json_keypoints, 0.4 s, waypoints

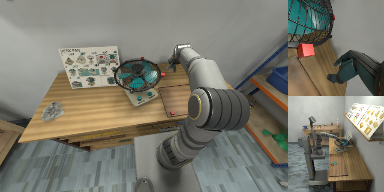R 512 -124 207, 5 -34 -94, 99 11 1, 19, tips 13 18 104, 13 61 105, 5 37 62. Base. Head -9 53. Camera 13 148 607, 60 -9 -79, -15 -99 0
{"arm": {"points": [506.4, -82.6, 319.4, 493.2, -125.8, 206.5, 531.7, -121.6, 207.1], "thumb": [12.7, 17.7, 104.3], "index": [12.7, 61.2, 105.2], "middle": [4.8, 36.8, 62.0]}, "base": [0.0, 0.0, 0.000], "head": [-0.148, 0.919]}

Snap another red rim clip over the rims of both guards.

{"arm": {"points": [451.9, -174.5, 277.9, 424.1, -194.4, 161.3, 460.1, -208.3, 161.4], "thumb": [12.9, 17.8, 104.3], "index": [12.6, 61.1, 105.2], "middle": [4.7, 36.9, 62.2]}}
